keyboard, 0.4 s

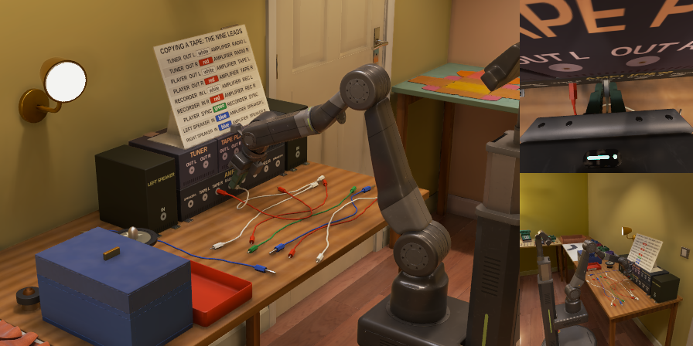R -77 883 2246, -40 86 30, 60 0 80, 11. Base. Camera 1738, 0 35 94, 100 1 0

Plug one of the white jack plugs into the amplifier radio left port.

> d6 f1 s5 k1 l1 z15 B 1 0 0.0
